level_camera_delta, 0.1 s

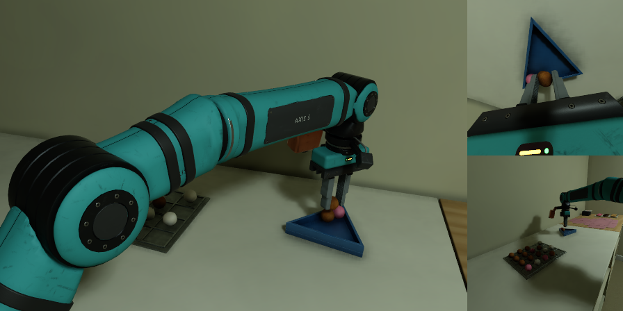R 228 482 833, 0 100 0, -87 0 -48, 27. Camera 558, 2 42 91, 100 -5 0

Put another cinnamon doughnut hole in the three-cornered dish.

R527505504500494500499
